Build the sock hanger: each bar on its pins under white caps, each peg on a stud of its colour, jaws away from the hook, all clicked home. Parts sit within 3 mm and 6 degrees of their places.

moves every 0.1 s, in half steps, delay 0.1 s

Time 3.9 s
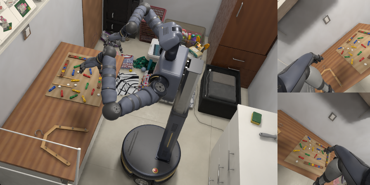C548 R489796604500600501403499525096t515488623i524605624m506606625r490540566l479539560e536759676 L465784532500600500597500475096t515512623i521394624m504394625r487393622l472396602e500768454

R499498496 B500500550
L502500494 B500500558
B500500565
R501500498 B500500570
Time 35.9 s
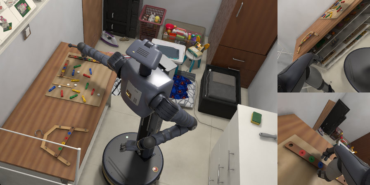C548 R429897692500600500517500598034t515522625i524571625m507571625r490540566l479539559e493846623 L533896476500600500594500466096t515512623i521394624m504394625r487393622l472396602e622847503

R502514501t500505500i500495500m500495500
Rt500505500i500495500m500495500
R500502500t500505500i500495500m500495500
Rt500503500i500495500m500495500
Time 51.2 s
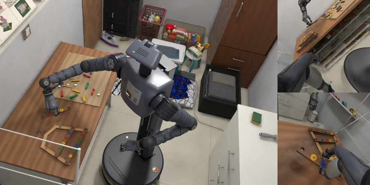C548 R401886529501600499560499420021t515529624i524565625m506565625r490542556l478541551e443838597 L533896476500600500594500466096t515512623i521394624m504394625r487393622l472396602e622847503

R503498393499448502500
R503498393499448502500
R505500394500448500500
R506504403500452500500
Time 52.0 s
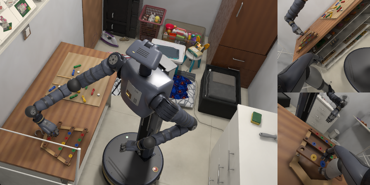C548 R403890494500600500595500469021t515529624i524565625m506565625r490542556l478541551e433833553 L533896475500600500594500466096t515512623i521394624m504394625r487393622l472396602e622847503

R499504502500500500500
R500500500
hold
hold
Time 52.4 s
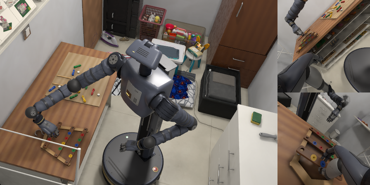C548 R403890494500600500595500470021t514529624i524565625m506565625r490543556l478541551e433833552 L533896476500600500594500466096t515512623i521394624m504394625r487393622l472396602e622847503

hold
R499506504
R498512506
R499514502
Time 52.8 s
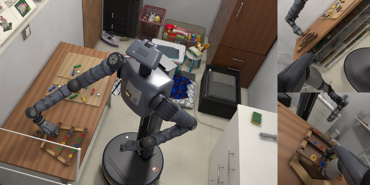C548 R403892494500600500595500469021t514529624i524565625m506565625r490543556l478541551e433834552 L533896476500600500594500466096t515512623i521394624m504394625r487393622l472396602e622847503

R500514500499500502500
R500512500
R499512502
R500514500
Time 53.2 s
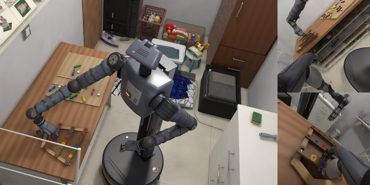C548 R403895495500600499595500469021t514529624i524565625m506565625r490543556l478541551e433834552 L533896476500600500594500466096t515512623i521394624m504394625r487393622l472396602e622847503

R500518500
R500518500
R500516500
hold
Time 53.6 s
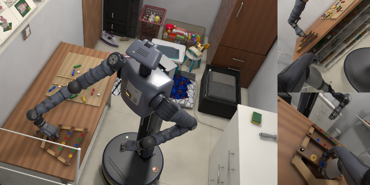C548 R403899494500600499595500469021t514529624i524565625m506565625r490543556l478541551e434835550 L533896476500600500594500466096t515512623i521394624m504394625r487393622l472396602e622847503

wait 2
Rt500510497i499496499m500494498
R500498500t500503499i500499499m500498499
Rt500499500i500501500m500501500
Rt500498500i500502500m500502500
Rt500497500i500503500m500503500
R500496500t500496500i500504500m500504500
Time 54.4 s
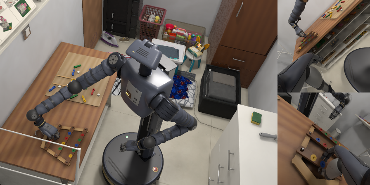C548 R403898494499600499595500469026t514527624i523567625m506567625r490543556l478541551e434835550 L533896476500600500594500466096t515512623i521394624m504394625r487393622l472396602e622847503

R500486500t500495500i500504500m500505500r500500503l500499502
R501474503t501496500r500499504l501498505
R504456520500504500500r500498507l500499504
R508444543501510498500i500501501r500499504
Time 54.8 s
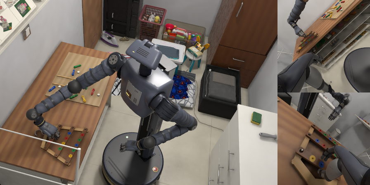C548 R403894495499600499595500469035t515522624i523571625m506572625r490542559l478540554e433835555 L533896476500600500594500466096t515512623i521394624m504394625r487393622l472396602e622847503

R513458572501518498500r500501503l500500502
R515480596500524500500r500500502
R516494607498526499500r500500502
R518498608499526497500l500500502
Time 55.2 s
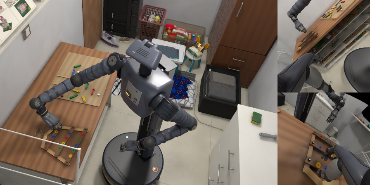C548 R406887512499600500590501455036t515521624i523572626m506572625r490541564l478540557e437839580 L533896476500600500594500466096t515512623i521394624m504394625r487393622l472396602e622847503

R518500606501526498500r500500502
R519500604501526498500
R516500605500526500500r500499501l501500501e540468611
R516500605500526500500
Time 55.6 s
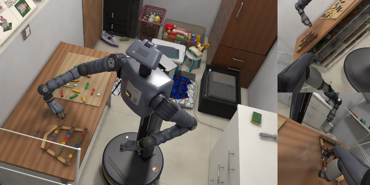C548 R409887536500600499579500438036t515521624i523572626m506572625r490541566l478540559e445835605 L533896476500600500594500466096t515512623i521394624m504394625r487393622l472396602e622847503

R518500606501526498500
R518500606501526498500l500499501
R518500606500526500500
R518502606502524501500
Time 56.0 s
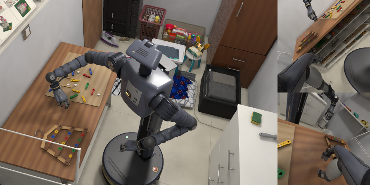C548 R413886559500600499565499424036t515521624i523572626m506572625r490540566l478539560e456824626 L533896476500600500594500466096t515512623i521394624m504394625r487393622l472396602e622847503

R518502606503524499500
R518502606501526498500
R518502608501526498500
R519502608503526499500
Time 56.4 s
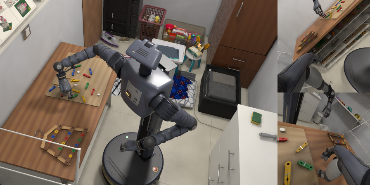C548 R416887582500600499549499413036t515521624i523572626m506572625r490540566l478539560e471821636 L533896476500600500594500466096t515512623i521394624m504394625r487393622l472396602e622847503

R520502607503526499500
R518504606503526499500
R516514594502522501500
R513524579502518501500
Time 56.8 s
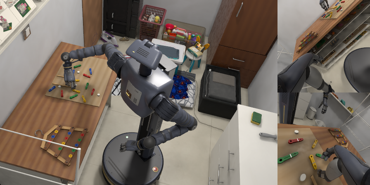C548 R420887606500600499530499405036t515521624i523572626m506572625r490540566l478539560e485822639 L533896476500600500594500466096t515512623i521394624m504394625r487393622l472396602e622847503

R507528547501512498500
R503528516
R500518500
R501506498502500501500
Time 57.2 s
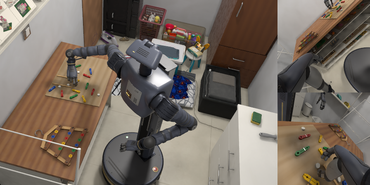C548 R421893614501600499524499403036t515521624i523572626m506572625r490540566l478539560e486824639 L533896476500600500594500466096t515512623i521394624m504394625r487393622l472396602e622847503

hold
hold
R499506502t500505500i500494500m500495500
R501516503
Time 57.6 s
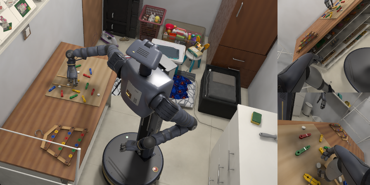C548 R421893614500600500523500403036t515521624i523572626m506572625r490540566l478539560e486824638 L533896476500600500594500466096t515512623i521394624m504394625r487393622l472396602e622847503

R502522501t500505500i500493500m500495500
R502526501t500504500i500493500m500495500
R500522500t500504500i500494500m500495500
R500514500t500504500i500493499m500495500
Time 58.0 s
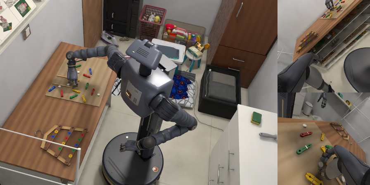C548 R422898615500600500524500403022t515527624i524563626m506565625r490540566l478539560e485826637 L533896476500600500594500466096t515512623i521394624m504394625r487393622l472396602e622847503

R500506500t500504500i500493499m500495500
Rt500504500i500494500m500495500
Rt499500500i500500499m500495500
Rt500502500i500499500m500499500
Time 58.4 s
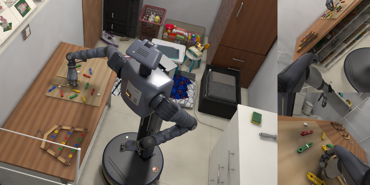C548 R421899615500600500524500403014t515529625i524557626m506560626r490540566l478539560e485826637 L533896476500600500594500466096t515512623i521394624m504394625r487393622l472396602e622847503

Rt500508498i499496499m500498499l501500499
Rt501513496i499493498m500496497r500500497l501500497
Rt501516495i498491497m500494497
R500500500m500493497r500500497
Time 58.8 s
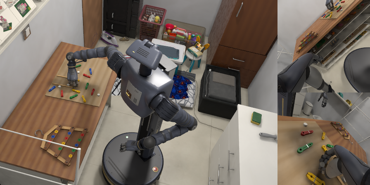C548 R422899615500600500524500403012t515531624i524557626m506560625r490540564l479539558e485826637 L533896476500600500594500466096t515512623i521394624m504394625r487393622l472396602e622847503

R500490500i498491497r500500497l501501497
R501474496e506484508
R506450483r500500497
R512438466t502515496r500500497l500500498e525494507
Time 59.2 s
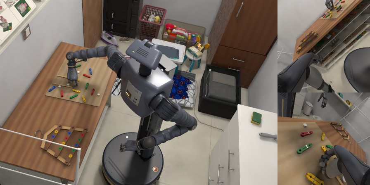C548 R422895614500600500523500403012t515531624i524557626m507559625r490540561l479540555e487823639 L533896476500600500594500466096t515512623i521394624m504394625r487393622l472396602e622847503

R520452437500502500500e531518496
R526474414500504500500r500501497l500500498
R528490402
R529500398498502499500
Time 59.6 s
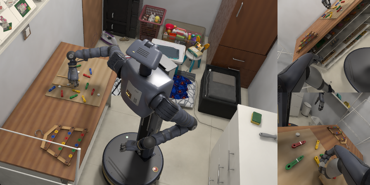C548 R427887599500600501522501402012t515531624i524557626m507559625r490540558l479540553e493827638 L533896476500600500594500466096t515512623i521394624m504394625r487393622l472396602e622847503

R529500398498504499500r500501499l500501499
R531500399
R531500399498504499500
R531500399r499501499l500501499
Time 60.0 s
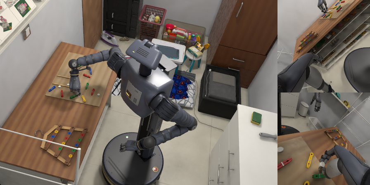C548 R433887576500600500520500402012t515531624i524557626m507559625r490541557l478541552e493831635 L533896476500600500594500466096t515512623i521394624m504394625r487393622l472396602e622847503

R531500399500502500500
R531500399500504500500
R529500398e465516484
R529500398498502499500e459520479
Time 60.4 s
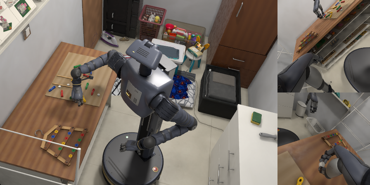C548 R441887554500600501517501401012t515531624i524557626m507559625r490542556l478542551e487835632 L533896476500600500594500466096t515512623i521394624m504394625r487393622l472396602e622847503

R530500400498504499500
R530500400
R531500399e472556440
R530502400498504499500e480560430
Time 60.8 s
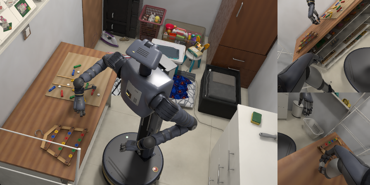C548 R448887532500600501515501401012t515531624i524557626m507559625r490542556l478542551e479845621 L533896476500600500594500466096t515512623i521394624m504394625r487393622l472396602e622847503

R528508408e489556428
R523516423500502500500
R514522454
R506524483
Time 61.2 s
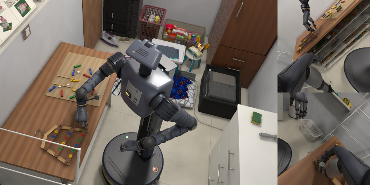C548 R453890513500600501513501401012t515531624i524557626m507559625r490542556l478542551e478854608 L533896476500600500594500466096t515512623i521394624m504394625r487393622l472396602e622847503

R503516499
hold
hold
Rt503515496r500501500
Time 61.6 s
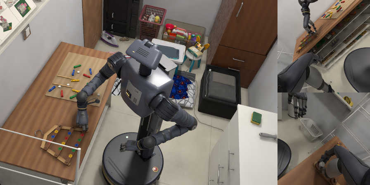C548 R454892513500600500513500401012t515531624i524557626m507559625r490542556l478542551e479855608 L533896476500600500594500466096t515512623i521394624m504394625r487393622l472396602e622847503

hold
R500502500
R501504498499498502500
R501508498
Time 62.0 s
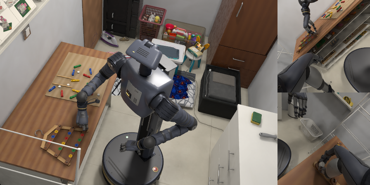C548 R454892512500600500513500401012t516531625i524557626m507559625r490543556l478542551e479855608 L533896476500600500594500466096t515512623i521394624m504394625r487393622l472396602e622847503

R500510500
R500512500
R500510500
R500506500
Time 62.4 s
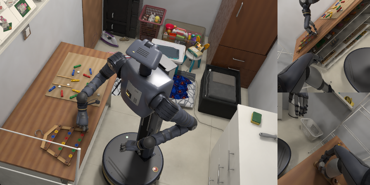C548 R454895512500600500514500401012t516531625i524557626m507559625r490543556l478542551e479855608 L533896476500600500594500466096t515512623i521394624m504394625r487393622l472396602e622847503

hold
hold
Rt501508498i499495499m499497499
R500500500t500499500i500499500m500499500
Rt500498500i500501500m500502500
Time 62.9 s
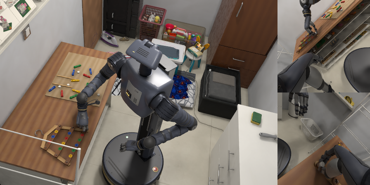C548 R454895512500600500514500401013t516530625i524557626m506559625r490543556l478542551e479855608 L533896476500600500594500466096t515512623i521394624m504394625r487393622l472396602e622847503

R500498500t500497500i500503500m501503500
R500488500t500497500i500504500m500504500
R501476504t500494500i500511500m500508500r500499502l500499501
R504466525498496499500i499511499m500508500r500497503l501498505
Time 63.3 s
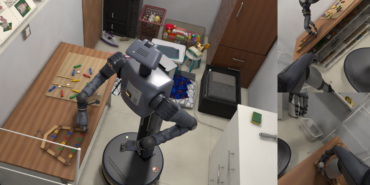C548 R454892513500600500514500401022t516526625i524563626m507564625r490543556l478541551e478854608 L533896476500600500594500466096t515512623i521394624m504394625r487393622l472396602e622847503

R510462550498490499500m500506500r500498506l500499504e500466549
R515474577500486500500t500499500r500499504l501498504e509448571
R518490593500482500500i500501500l501499504e518432582
R518496600500480500500r500500502l501499504e526422583
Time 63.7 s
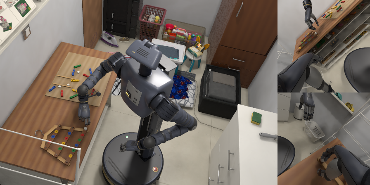C548 R457887528500600499524499403033t516523625i523571625m507570625r490540562l479539556e480843623 L533896476500600500594500466096t515512623i521394624m504394625r487393622l472396602e622848503

R518498600502480501500r500500502l500501503e533420575
R520500600502480501500r500500502l500500501e542422563
R520502600501482498500r500500502l500500501e549428553
R518502600501482498500r500500502e567452534
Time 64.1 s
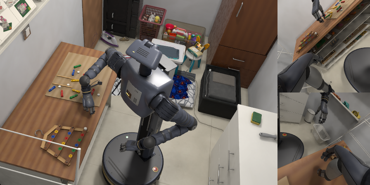C548 R461886550500600499538499407033t516523625i524571625m507570625r490540564l478539559e490826638 L533896476500600500594500466096t515512623i521394624m504394625r487393622l472396602e622847503

R518502600502480501500r500500502e589486512
R520502600502480501500e599506494
R520502602502480501500e595516482
R520502602503480499500e583520476
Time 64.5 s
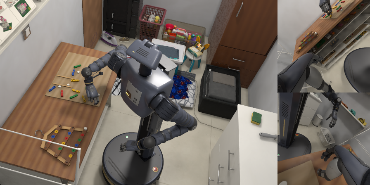C548 R464886573499600499551499414033t516523625i524571625m507570625r490540566l478539560e510825638 L533896476500600500594500466096t515512623i521394624m504394625r487393622l472396602e622847503

R519504598503482499500e567524471
R517516586503484499500e549520475
R516526571503486499500e525504490
R509530541
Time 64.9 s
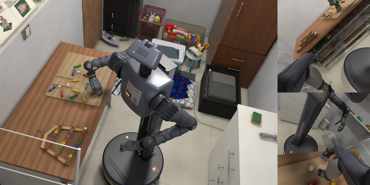C548 R468889592500600499561499421033t516523625i524571625m507570625r490540566l478539560e522828634 L533896476500600500594500466096t515512623i521394624m504394625r487393622l472396602e622847503

R504528514503496499500
R500518500
hold
hold
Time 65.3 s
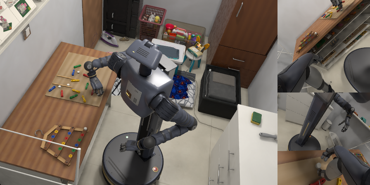C548 R468893594500600500563500422033t516523625i524571625m507570625r490540566l478539560e521828634 L533896476500600500594500466096t515512623i521394624m504394625r487393622l472396602e622847503

hold
R500506500499502502500t499507500i500495500m500495500
R500516500
R500524500500502500500t500507500i500495500m500495500
R500526500t500506500i500495500m500494500
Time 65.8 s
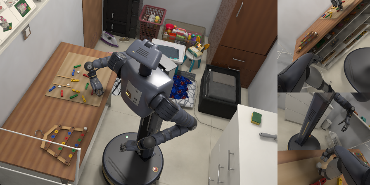C548 R468895594500600500562500422023t515528625i524567625m507566625r490540566l478539560e522830633 L533896476500600500594500466096t515512623i521394624m504394625r487393622l472396602e622847503

R500522500t500506500i500495500m500495500
R500514500t500506500i500495500m500494500
R500508500t500502499i500499500m500499500
Rt501507498i499497499m499497499r500500499l501500499
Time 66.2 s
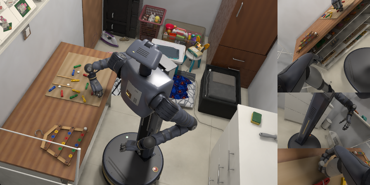C548 R468899594500600500562500421014t515532625i524562626m507561626r490540566l478539560e521831632 L533896476500600500594500466096t515512623i521394624m504394625r487393622l472396602e622847503

Rt501513495i499495498m499495497r500500497l501500497
Rt502517495i499493498m499494497
R502504501m500494497r500500497
R502502501i499493498r500500497l501501497
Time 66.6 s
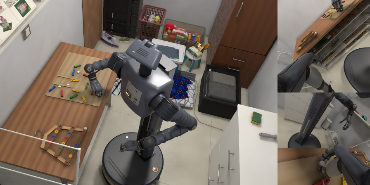C548 R468899594499600500562500421012t515534624i524562625m506560625r490540563l479539557e521831632 L533896476500600500594500466096t515512623i521394624m504394625r487393622l472396602e622847503

R503490499t501515495
R501474496r500500497
R496450482498502499500r500501497l500500498
R490438463498504499500
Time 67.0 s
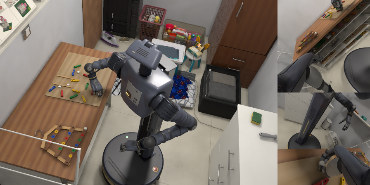C548 R468895593500600500562500421012t515534624i524562625m506560625r490540560l479540554e521829633 L533896476500600500594500466096t515512623i521394624m504394625r487393622l472396602e622847503

R483454433500508500500r500501497l500500498
R477476407500510500500
R473492395500512500500e451550477
R472498393500512500500r499501499l500501499e445556468
